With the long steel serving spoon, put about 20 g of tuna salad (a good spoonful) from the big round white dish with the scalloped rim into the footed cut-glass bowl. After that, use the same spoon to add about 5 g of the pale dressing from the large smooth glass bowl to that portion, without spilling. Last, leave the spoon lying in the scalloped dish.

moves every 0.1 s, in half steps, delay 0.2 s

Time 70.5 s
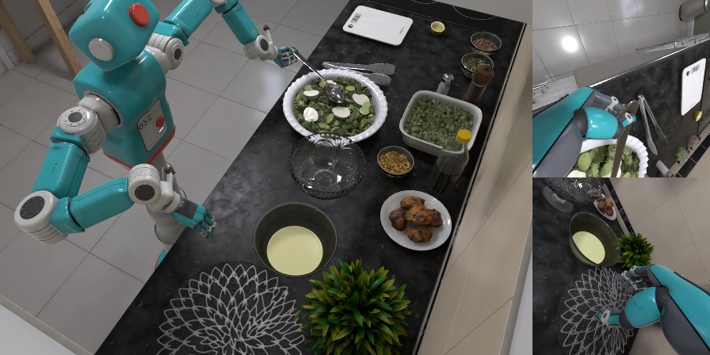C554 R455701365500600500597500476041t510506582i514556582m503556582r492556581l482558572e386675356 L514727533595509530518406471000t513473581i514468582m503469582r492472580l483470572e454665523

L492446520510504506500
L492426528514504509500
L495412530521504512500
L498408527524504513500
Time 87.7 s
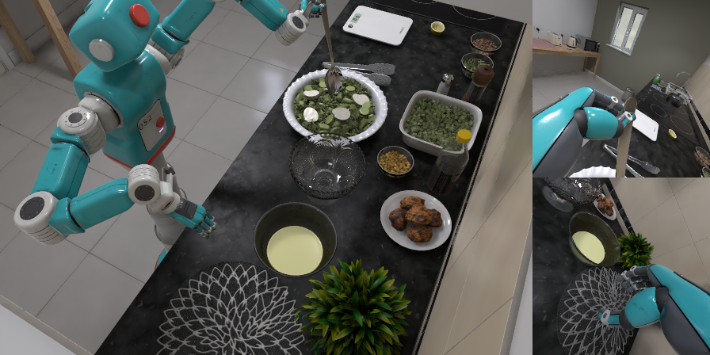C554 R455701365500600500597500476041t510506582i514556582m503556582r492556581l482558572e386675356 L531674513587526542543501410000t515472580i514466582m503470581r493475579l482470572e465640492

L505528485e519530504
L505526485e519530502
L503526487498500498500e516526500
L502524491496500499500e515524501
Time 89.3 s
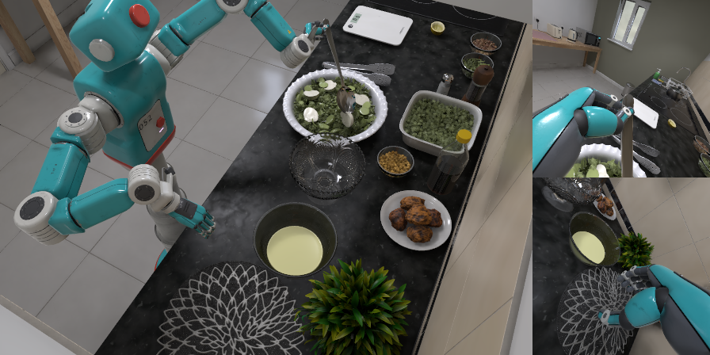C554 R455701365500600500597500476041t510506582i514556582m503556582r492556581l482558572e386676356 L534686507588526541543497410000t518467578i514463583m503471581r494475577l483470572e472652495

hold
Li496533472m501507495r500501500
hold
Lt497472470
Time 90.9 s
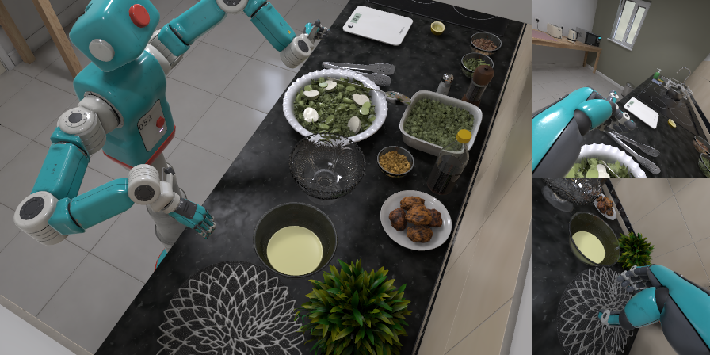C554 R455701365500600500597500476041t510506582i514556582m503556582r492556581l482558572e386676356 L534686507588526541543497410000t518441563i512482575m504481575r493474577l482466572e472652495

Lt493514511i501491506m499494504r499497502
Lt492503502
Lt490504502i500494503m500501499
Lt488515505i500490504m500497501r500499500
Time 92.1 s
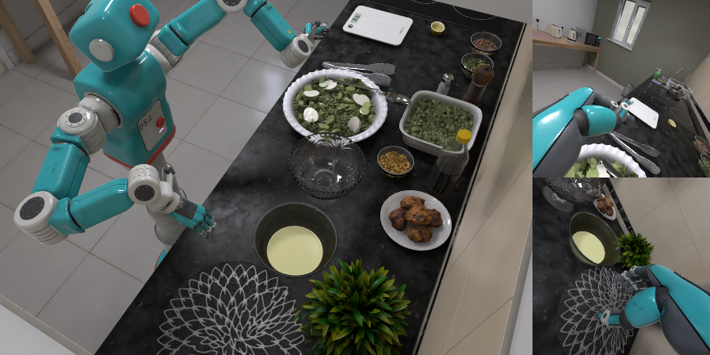C554 R455701365500600500597500476041t510506582i514556582m503556582r492556581l482558572e386676356 L534686507588526541543497410000t522458573i513475580m502469582r492468580l482467572e472652495

Lt492512505
hold
hold
hold
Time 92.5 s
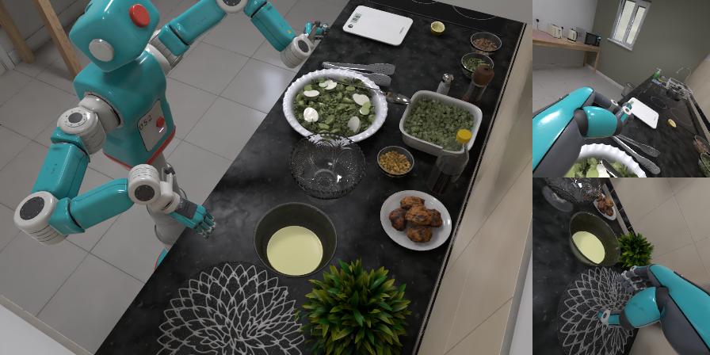C554 R455701365500600500597500476041t510506582i514556582m503556582r492556581l482558572e386676356 L534686507588526541543497410000t519463574i512471581m502469582r492468580l482467572e472652495

L497496505497498495500t495507503i498494502
L496492511491496488500
L497488521484492477500t495514506i498491503m500499501
L495484530478488466500t496517505i498494502m500501500
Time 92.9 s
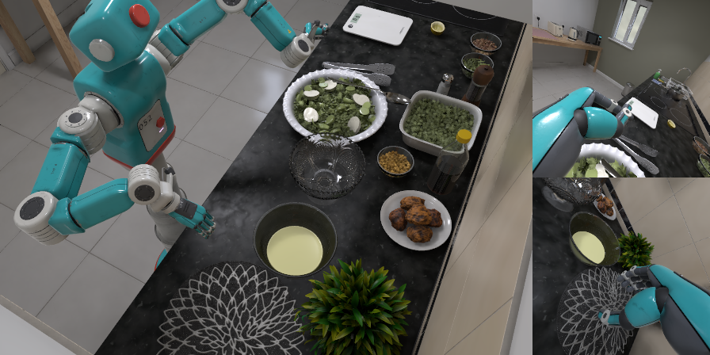C554 R455701365500600500597500476041t510506582i514556582m503556582r492556581l482558572e386676356 L534686507588524541544494410000t519464574i512471581m502469582r492468580l482467572e472652496

L493480541471482455500t496513503e492500518
L491480549465478446500t500489492i500513494m501505496e490500521
L488480556459476438500t504469477i498521487m501510493e487502525
L483484561455472430500t506467467i495523481m501512491e485508532
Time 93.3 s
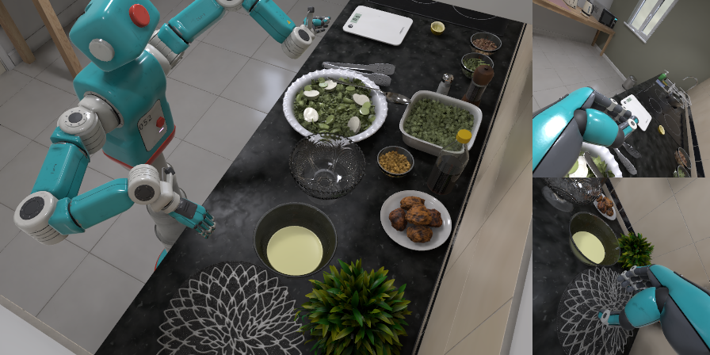C554 R455701365500600500597500476041t510506582i514556582m503556582r492556581l482558572e386675356 L533682514588509547547467418001t515478579i511465583m503470582r492468580l482467572e470652500

L480488566449466421500t504474477i491516488m501506496e483512535
L477496569445462414500t500485488i492516491m500498502e482516537
L473504570441458411500t498494495i493513494m499493505e480520537
L470516568438452408500t497502500i493507498m499492505e480528537
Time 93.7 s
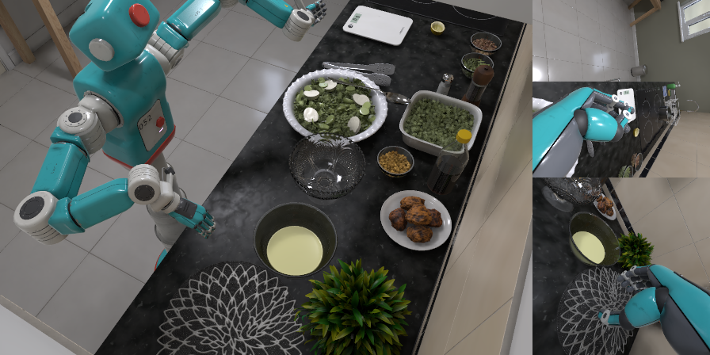C554 R455701365500600500597500476041t510506582i514556582m503556582r492556581l482558572e386675356 L530679528573485566532421447000t518466574i517465583m504481574r492468580l482467572e466653507

L470528564435448404500t496510503i492500500m499493504e481532535
L472540556432444401500t497510503i494499500m499495503e481536533
L475552545430442401500i499500500m500497502e484540528
L482562531427440404500t501487494i500510495m501503498e487544524
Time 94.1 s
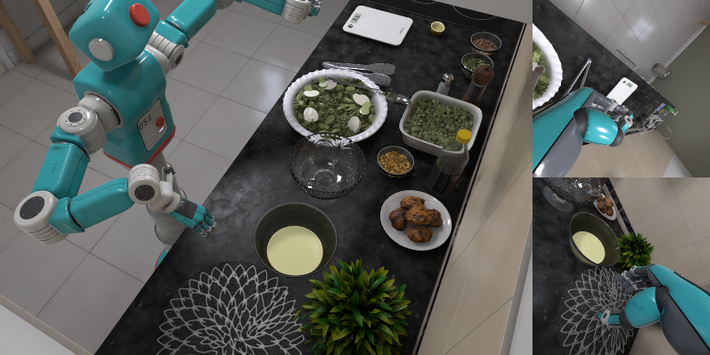C554 R455701365500600500597500476041t510506582i514556582m503556582r492556581l482558572e386675356 L524684542533486593480402492000t514474577i512467583m503471581r492468580l482467572e461658516

L489566517425436406500t505469479i498519488m501509494e492550518
L497570505424434409500t507466467i495522481m501512491e493552514
L506572490423434413500t505474477i493517488m500506496e496552509
L513568476424436419500t504488490i495513492m500499501e499552504
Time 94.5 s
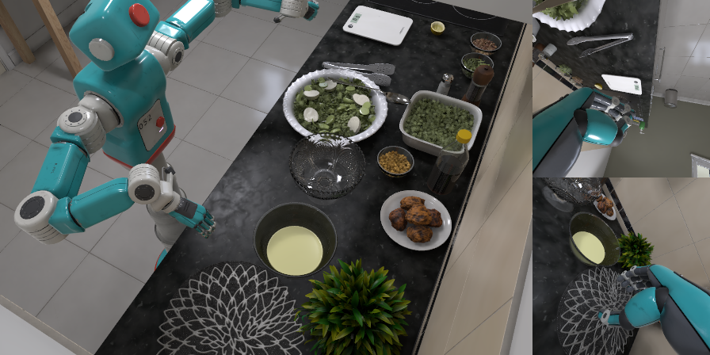C554 R455701365500600500597500476041t510506582i514556582m503556582r492556581l482558572e386676356 L521698548492530595420441512000t513469576i517468582m503476578r492468580l482467572e458668521

L521562465423436425500t501506506i498503499m500495504
L527556455425438431500t500513509i499499501m500494504e506552490
L533548445426442437500t499518510i500495503m499492505e509536486
L535538445430446444500t499518509i500495502e512532483
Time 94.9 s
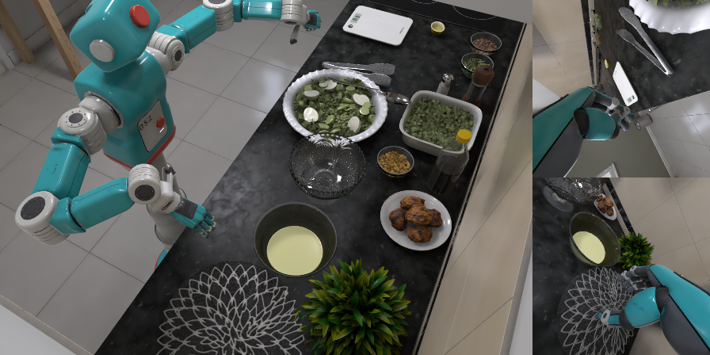C554 R455701365500600500597500476041t510506582i514556582m503556582r492556581l482558572e386676356 L525714542488581557401495486000t511459570i514473580m504477577r492468580l482467572e458680522

L536530441431450450500t499518510i501496501m499492505e516536480
L536520441437456457500i501498500e517532478
L534514443442460462500t499517509i501498499e517528476
L529508448448464469500t498516509e515524476
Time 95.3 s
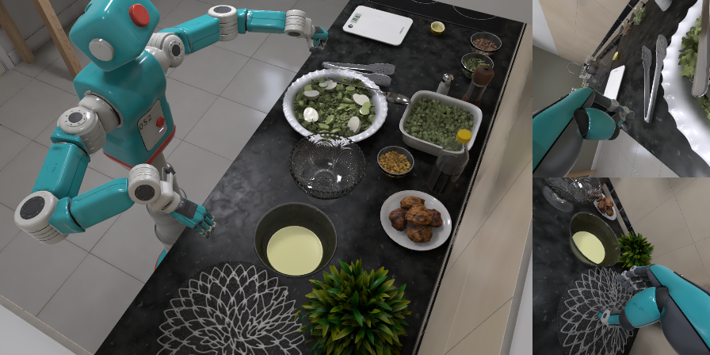C554 R455701365500600500597500476041t510506582i514556582m503556582r492556581l482558572e386676356 L534722529510599510416514447000t510460572i514469582m504478577r492468580l482467572e461687519

L524504453453470476500e513520476
L520500461463478480500t498516508i501496500e512516481
L516498470470482484500m499494503e511510483
L509498477479486488500
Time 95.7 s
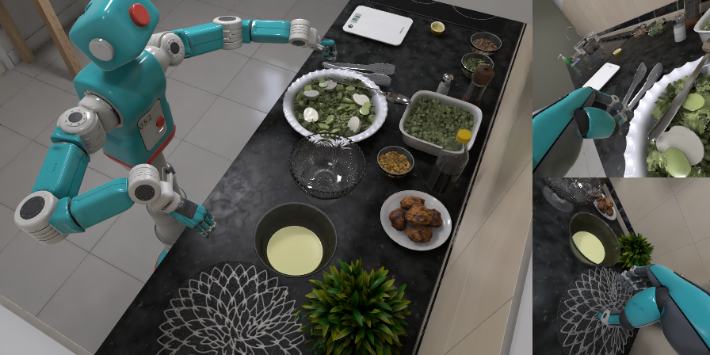C554 R455701365500600500597500476041t510506582i514556582m503556582r492556581l482558572e386675356 L542724517532593479434506425000t510462576i515470580m503475579r492468580l482467572e463692514

L503496487488492492500t498514505i502497501
L499498494495498497500
Lt497514505
hold
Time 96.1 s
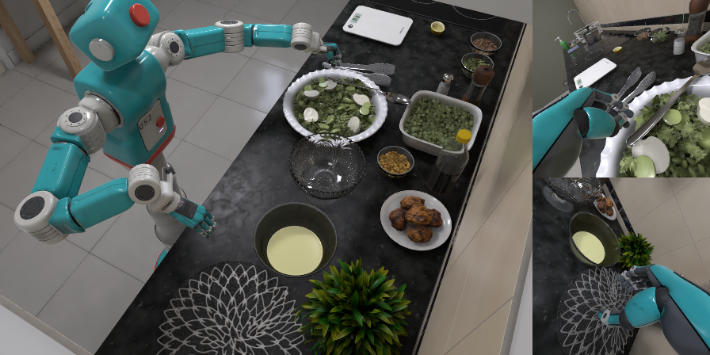C554 R455701365500600500597500476041t510506582i514556582m503556582r492556581l482558572e386675356 L544723513540587470440500420000t510463577i515469579m503474579r492468580l482467572e465693512

hold
hold
hold
L494498499i501497501
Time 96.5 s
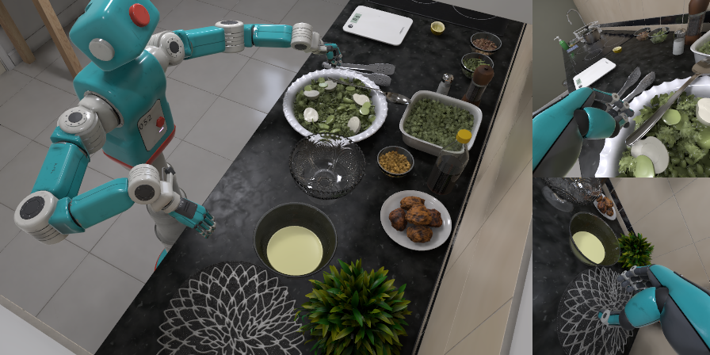C554 R455701365500600500597500476041t510506582i514556582m503556582r492556581l482558572e386675356 L544723513540587470440500420000t510464577i516469580m503474579r492468580l482467572e465693512

hold
hold
hold
hold
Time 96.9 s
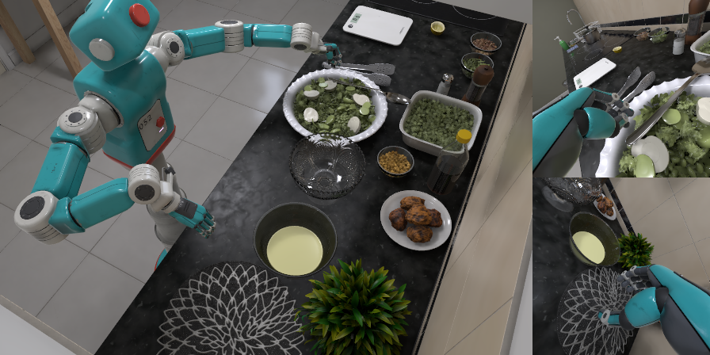C554 R455701365500600500597500476041t510506582i514556582m503556582r492556581l482558572e386675356 L544723513540587470440500420000t510465577i516468580m503474579r492468580l482467572e465693512

hold
Li501498501
hold
hold
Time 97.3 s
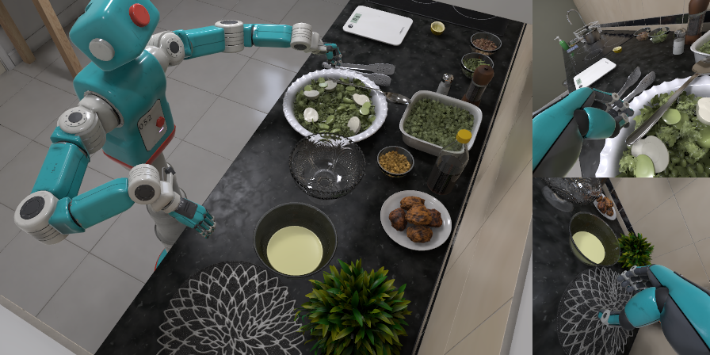C554 R455701365500600500597500476041t510506582i514556582m503556582r492556581l482558572e386675356 L544723513540587470440500420000t510465577i516468580m503474579r492468580l482467572e465693512

hold
hold
hold
Lt496512503
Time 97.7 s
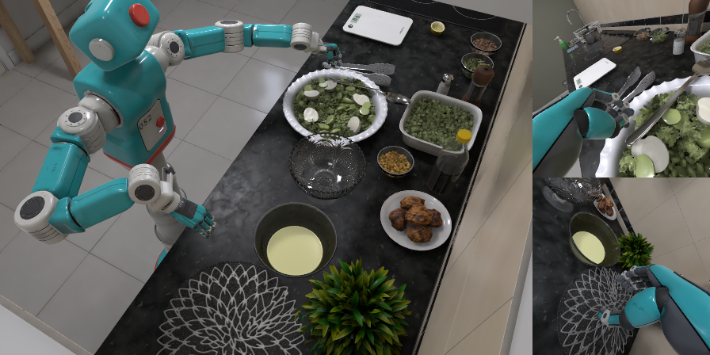C554 R455701365500600500597500476041t510506582i514556582m503556582r492556581l482558572e386675356 L544723513540587470440500420000t510465578i517468580m503474579r492468580l482467572e465693512

hold
hold
hold
hold
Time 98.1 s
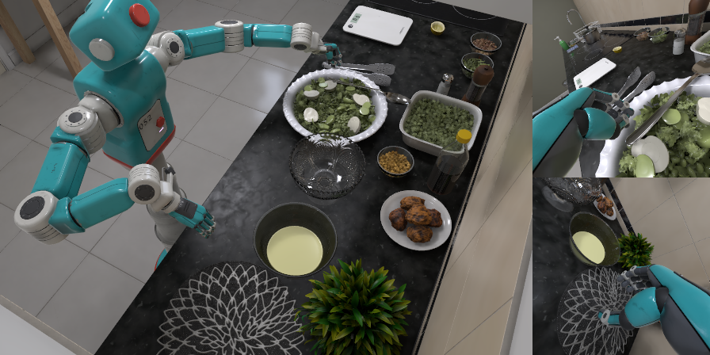C554 R455701365500600500597500476041t510506582i514556582m503556582r492556581l482558572e386675356 L544723513540587470440500420000t510466577i517468580m503475579r492468580l482467572e465693512

hold
hold
hold
hold
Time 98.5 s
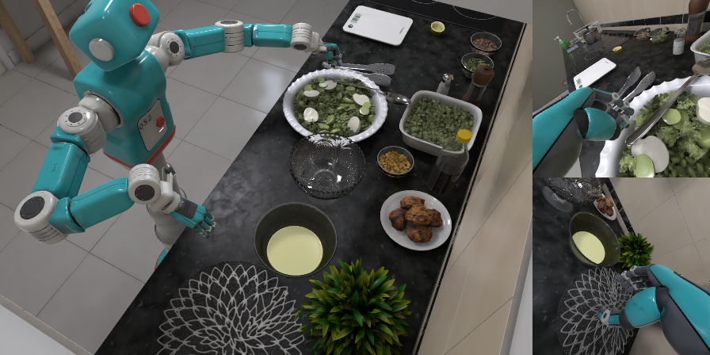C554 R455701365500600500597500476041t510506582i514556582m503556582r492556581l482558572e386675356 L544723513540587470440500420000t510467577i517467581m503475579r492468580l482467572e465693512

hold
Lt496510504
hold
hold
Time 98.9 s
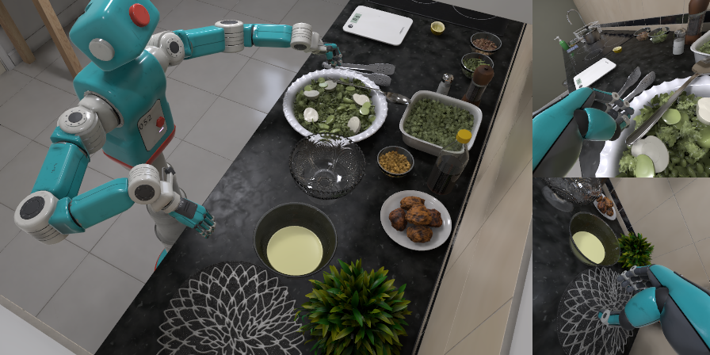C554 R455701365500600500597500476041t510506582i514556582m503556582r492556581l482558572e386675356 L544723513540587470440500420000t510467577i517466581m503475579r492468580l482467572e465693512

Lt497509503
hold
hold
Lt497508503i499501500
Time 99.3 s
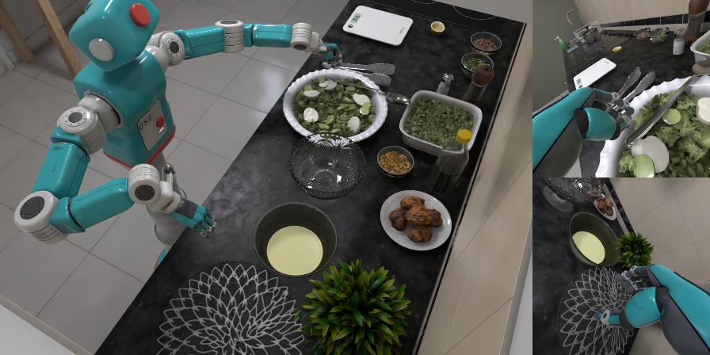C554 R455701365500600500597500476041t510506582i514556582m503556582r492556581l482558572e386675356 L544723513540587470440500420000t511468578i517466581m503475579r492468580l482467572e465693512

hold
hold
hold
hold
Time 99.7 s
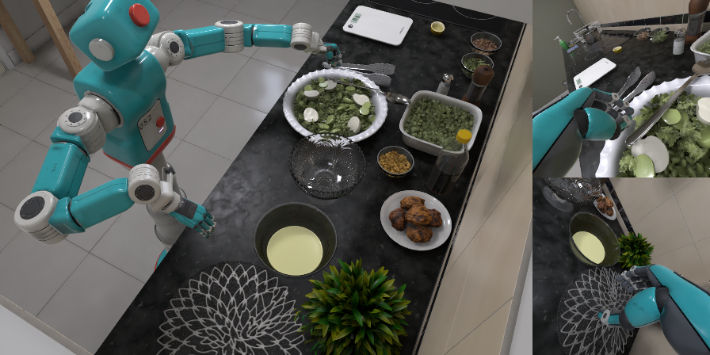C554 R455701365500600500597500476041t510506582i514556582m503556582r492556581l482558572e386675356 L544723513540587470440500420000t511469579i517466581m503474579r492468580l482467572e465693512

hold
hold
hold
hold
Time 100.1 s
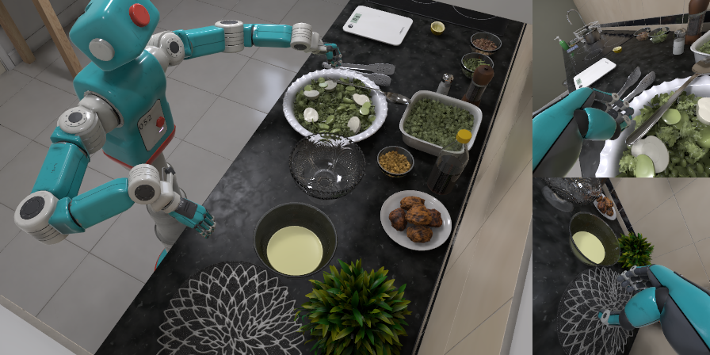C554 R455701365500600500597500476041t510506582i514556582m503556582r492556581l482558572e386675356 L544723513540587470440500420000t511469579i517466581m503474579r492468580l482467572e465693512

Lt497507503
hold
Li499502499
hold
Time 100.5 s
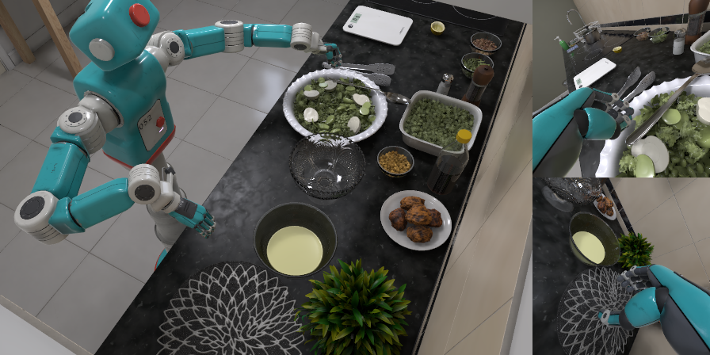C554 R455701365500600500597500476041t510506582i514556582m503556582r492556581l482558572e386675356 L544723513540587470440500420000t511469579i517466581m503474579r492468580l482467572e465693512

hold
Lt498506502
hold
hold
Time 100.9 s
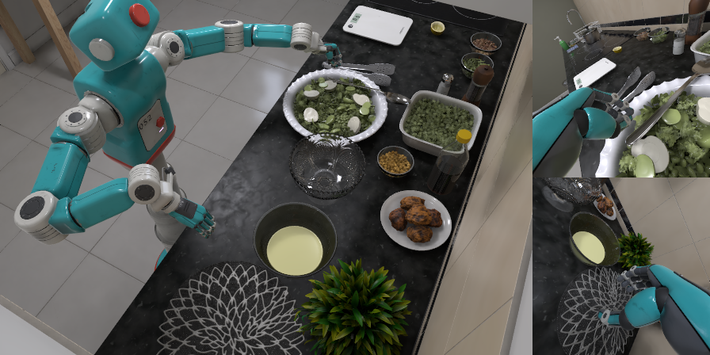C554 R455701365500600500597500476041t510506582i514556582m503556582r492556581l482558572e386675356 L544723513540587470440500420000t510469580i517466581m503473580r492468580l482467572e465693512

hold
Lm500497502
hold
hold
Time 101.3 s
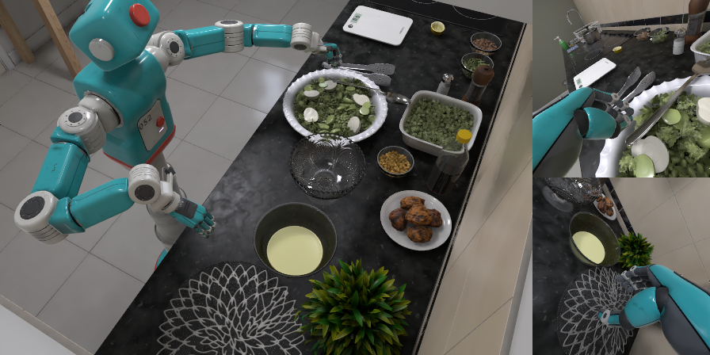C554 R455701365500600500597500476041t510506582i514556582m503556582r492556581l482558572e386675356 L544723513540587470440500420000t510470580i517466581m503473580r492468580l482467572e465693512

hold
hold
hold
hold
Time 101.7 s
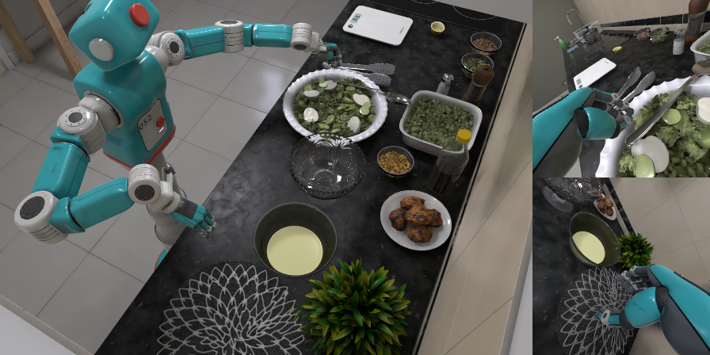C554 R455701365500600500597500476041t510506582i514556582m503556582r492556581l482558572e386675356 L544723513540587470440500420000t510470580i517466581m503473580r492468580l482467572e465693512

hold
hold
Lt498505502i499502499
hold
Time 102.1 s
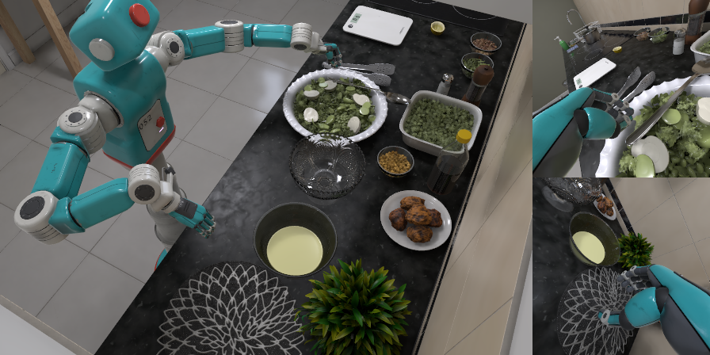C554 R455701365500600500597500476041t510506582i514556582m503556582r492556581l482558572e386675356 L544723513540587470440500420000t510470580i517466581m503473580r492468580l482467572e465693512

hold
hold
hold
hold
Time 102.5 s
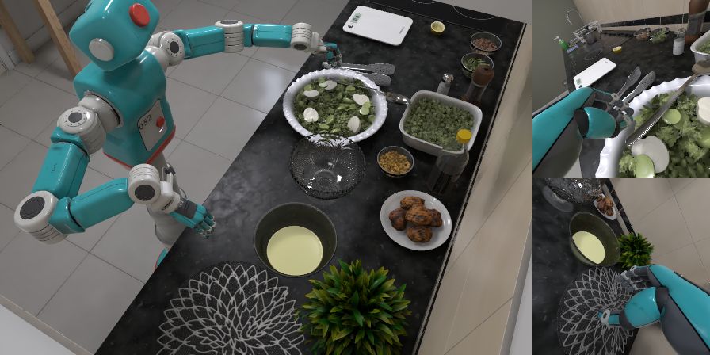C554 R455701365500600500597500476041t510506582i514556582m503556582r492556581l482558572e386675356 L544723513540587470440500420000t510470580i516466581m503473580r492468580l482467572e465693512

hold
hold
hold
hold
